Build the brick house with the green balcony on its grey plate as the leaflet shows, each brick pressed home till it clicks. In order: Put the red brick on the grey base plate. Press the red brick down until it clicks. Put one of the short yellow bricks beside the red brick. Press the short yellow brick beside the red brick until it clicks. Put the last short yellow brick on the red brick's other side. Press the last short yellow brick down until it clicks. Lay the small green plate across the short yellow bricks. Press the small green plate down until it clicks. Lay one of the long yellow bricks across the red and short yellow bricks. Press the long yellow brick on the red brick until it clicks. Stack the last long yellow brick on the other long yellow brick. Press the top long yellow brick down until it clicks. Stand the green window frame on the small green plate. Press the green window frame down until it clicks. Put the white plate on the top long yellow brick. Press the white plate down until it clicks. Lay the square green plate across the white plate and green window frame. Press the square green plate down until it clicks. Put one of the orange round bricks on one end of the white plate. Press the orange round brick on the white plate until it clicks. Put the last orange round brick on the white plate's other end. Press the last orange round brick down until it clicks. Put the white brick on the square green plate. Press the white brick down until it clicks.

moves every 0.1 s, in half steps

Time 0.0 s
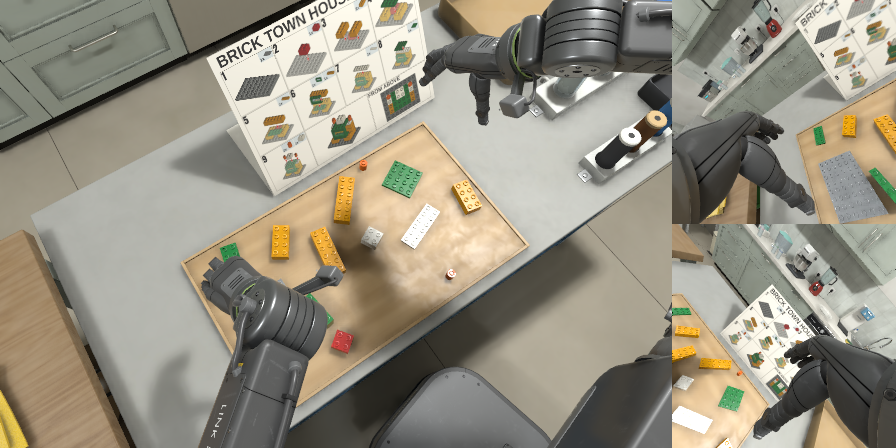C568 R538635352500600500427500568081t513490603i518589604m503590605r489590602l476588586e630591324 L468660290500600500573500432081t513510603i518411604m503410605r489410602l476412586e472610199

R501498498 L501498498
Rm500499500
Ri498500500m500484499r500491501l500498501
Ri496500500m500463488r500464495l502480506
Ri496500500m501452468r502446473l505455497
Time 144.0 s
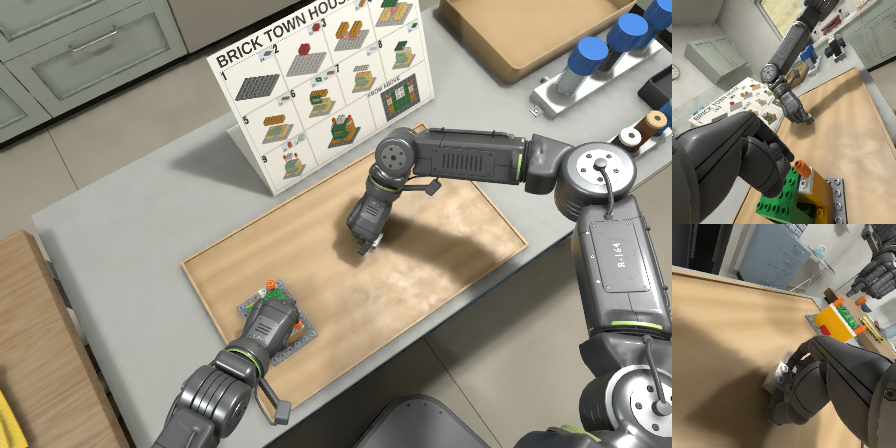C568 R515716331500600500451500413016t514518591i514558591m506536556r492534551l482533546e590651327 L481689286520595525463531412000t517463567i515460605m505463562r492466555l481468550e436636188

R486462485500504500500t500507498m500500497r499500498l500501498 L445470469
R468448466500510500500 L417476453
R446442445500518500500e483474502 L391490442
R425440427500524500500m500501499r500501498l500501499e468472503 L379500435
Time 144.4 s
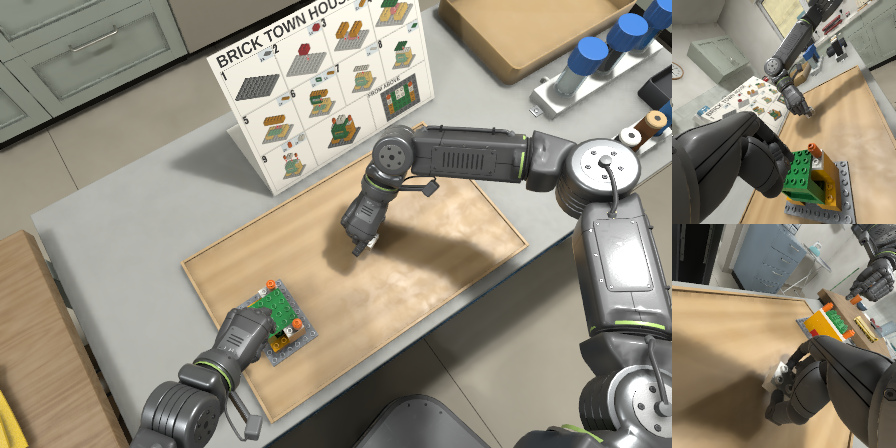C568 R512711328500600500448500414016t514518591i514558591m506536554r491534549l482534544e589649327 L472686281520595525463531412000t517463567i515460605m505463562r492466555l481468550e435640178

R412440417500528500500e455468504 L374506431
R405442410499530502500e446470502 L374508431
R404442408499530502500e436468499 L382508437
R402442407499530502500e428464496 L401506446
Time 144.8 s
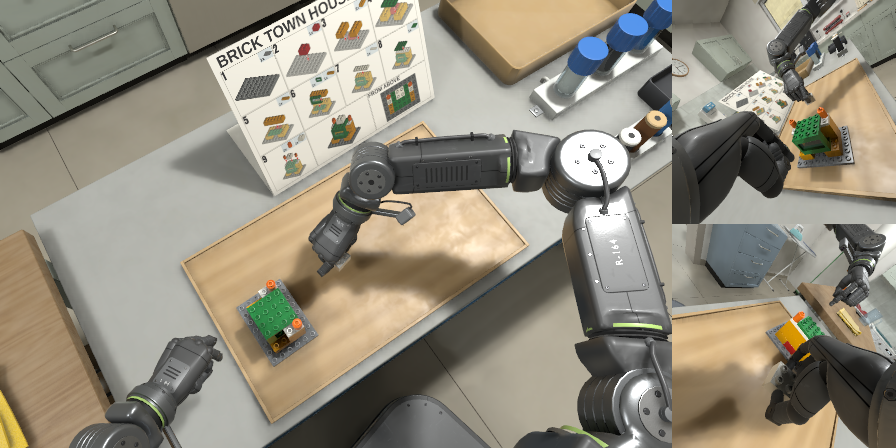C568 R496700314501600500434501424017t514518591i514558591m506537553r492535547l482535543e582643328 L450687270520595525463531412000t517463567i515460605m505463562r492466555l481468550e435646166

R402442407499530502500e419460492 L430504460
R402444407499530502500 L461502476
R412456414500528503500
R425478427500524503500
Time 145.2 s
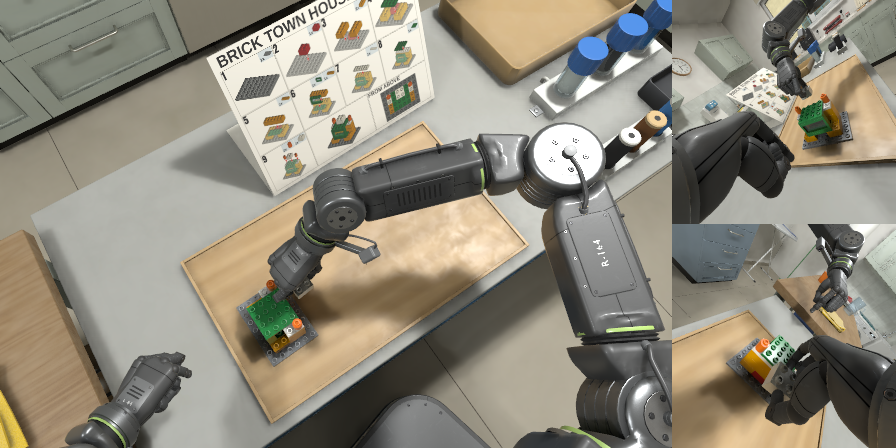C568 R481692300501600500423501436017t514518591i514558591m506537553r492535547l482535543e569637326 L441687265520595525463531413000t517463567i515460605m505463562r492466555l481468550e435648162

R448498446500518503500
R471512468
R488516486 L503498500
R498514496
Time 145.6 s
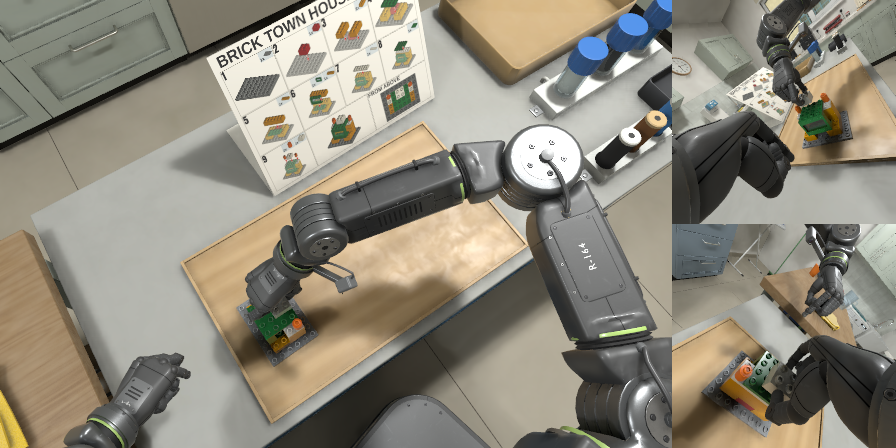C568 R473692293500600500418500442017t514518591i514558591m506537553r492535547l482535543e562635325 L440688265520595525463531412000t517463567i515460605m505463562r492466555l481468550e435648162

R503510500
hold
hold
hold
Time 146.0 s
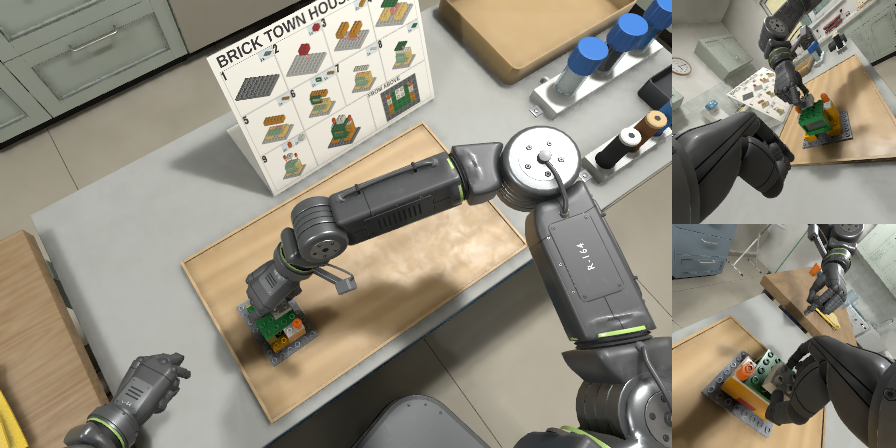C568 R474694293500600500418500442017t514518591i514558591m506537553r492535547l482535543e562636325 L440687265520595525463531412000t517463567i515460605m505463562r492466555l481468550e435648162

hold
hold
R503500500
R504500501 L503498502
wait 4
R503502500501498498500
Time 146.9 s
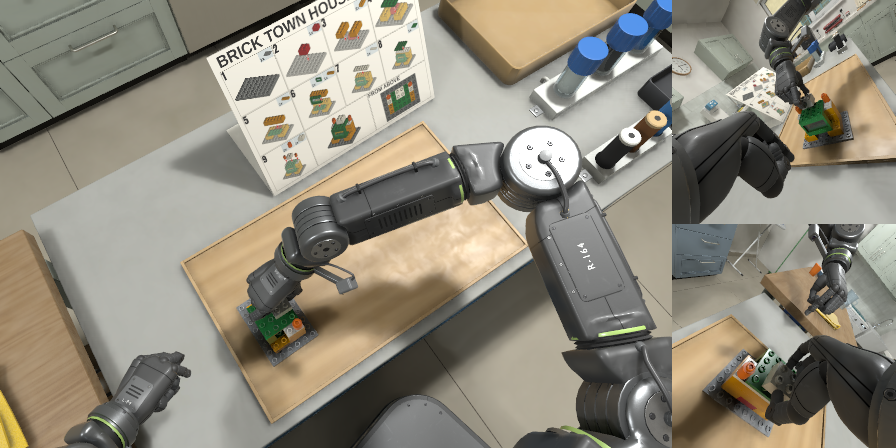C568 R474694293500600500418500442017t514518591i514558591m506537553r492535547l482535543e563636325 L440687265520595525463531412000t517463567i515460605m505463562r492466555l481468550e435648162

R504504498502496497500
R504508498
R501508498
R501508498
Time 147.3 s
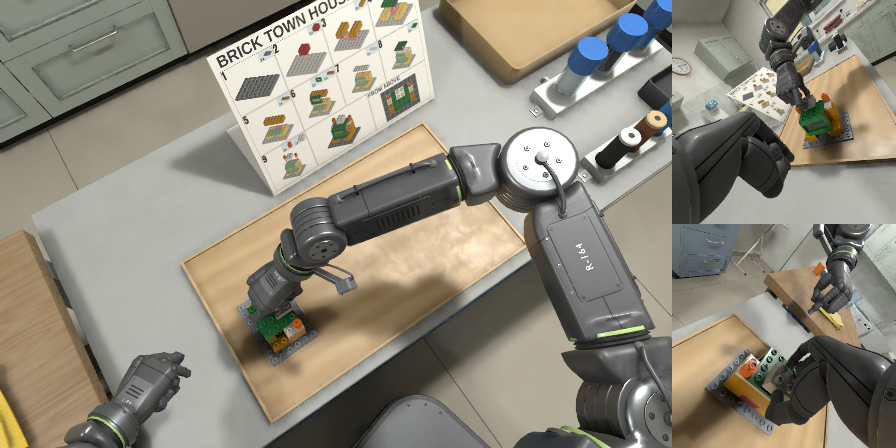C568 R474695293501600501419502441017t514518591i514558591m506537553r492535547l482535543e562637325 L440687265520595525463531412000t517463567i515460605m505463562r492466555l481468550e435648162

R501506498t499507497r500501499l500500499
R503504500e494496498
R503504500
hold
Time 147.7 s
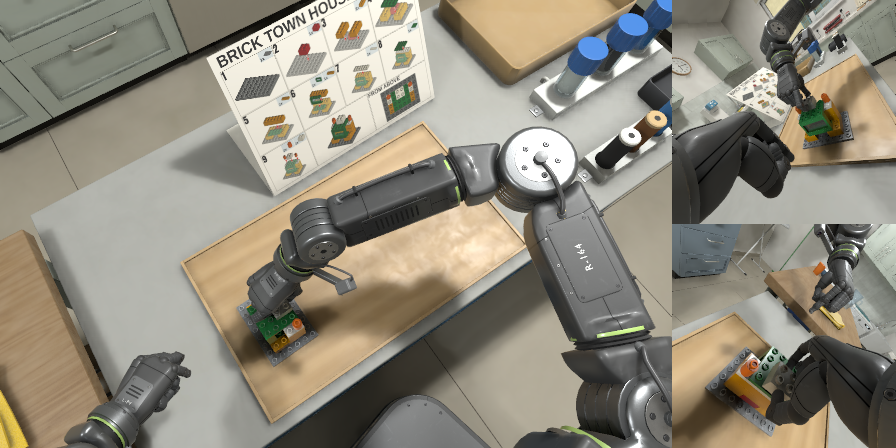C568 R474696293501600501419502441017t514519591i514558592m506537553r492536547l481535542e562636324 L440687265520595525463531412000t517463567i515460605m505463562r492466555l481468550e435648162

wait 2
Rt499505498i501493498
R503500500t500502499i501497499
R503498500t500499500i500501500
R503496500t500498500
R501492498t500497500i500502500
R503486500t500499500i500499500 L506498502
